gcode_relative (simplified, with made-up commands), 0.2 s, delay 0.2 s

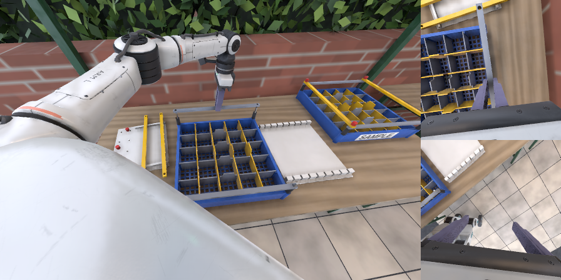R 350 -370 295, 0 1 -100, -8 -100 -1, 128. L 609 307 145, -7 8 -99, 77 63 0, 15. Base. Head 33 50. Camera 135 42 549, 54 35 -77, 54 -84 0

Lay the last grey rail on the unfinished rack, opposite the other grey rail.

T2 G91 G1 X-0.1 Y0.0 Z-5.0 A0.0 B0.0 C0.0 S0.0
